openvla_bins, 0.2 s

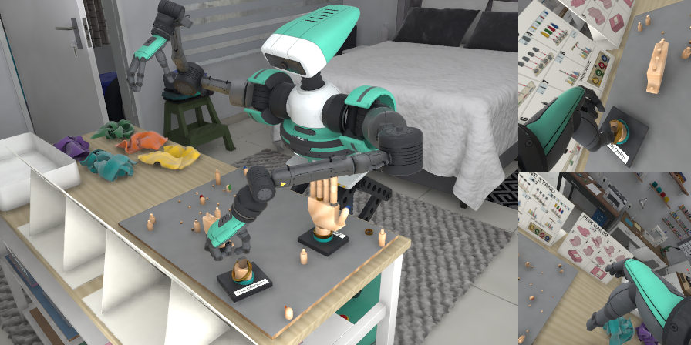R -316 -269 1325, 5 90 44, -72 34 -60, 96, tips 15 -12 123, 21 106 124, 4 106 125, -13 107 122, -28 104 102. L -65 197 1029, 18 85 49, 98 -15 -10, 10, tips 18 -29 107, 18 -65 108, 6 -44 74, -10 -41 66, -21 -39 60. Base. Camera 1512, -6 -90 -44

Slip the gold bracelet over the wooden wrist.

128 128 128 128 128 128 255 128 128 128 128 128 128 128 128 128 128 128 128 128 128 128 128 128 128 128 128 128 26 128 128 128 128 128 128 128 128 128 128 128 128 128 128 128 128 128 128
